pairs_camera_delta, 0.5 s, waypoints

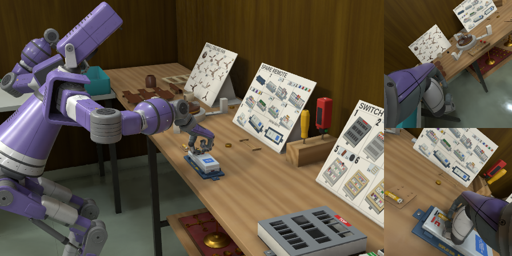R 38 99 1710, 1 93 36, 92 -15 36, 1, tips 17 33 107, 20 54 107, 6 45 63, -11 43 55. L -554 -261 2252, 3 94 33, -96 12 -25, 8, tips 18 -30 106, 18 -64 108, 6 -43 74, -10 -41 66. Base. Camera 696, -3 -94 -34

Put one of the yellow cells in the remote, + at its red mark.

R: position x=+0 y=+2 z=+0 rotation rx=-0.4 ry=+0.1 rz=-0.2 grip=+8 thumb thumb_x=+0 thumb_y=-6 thumb_z=+0 index index_x=+0 index_y=+4 index_z=+0 middle middle_x=+0 middle_y=+0 middle_z=+0 ring ring_x=+0 ring_y=-1 ring_z=+1 | L: position x=+1 y=-1 z=+0 grip=+1 thumb thumb_x=+0 thumb_y=+0 thumb_z=+0 index index_x=+0 index_y=+0 index_z=+0 middle middle_x=+0 middle_y=+0 middle_z=+0 ring ring_x=+0 ring_y=+0 ring_z=+0 | base forward=+0 left=+0 turn_left=+0.0
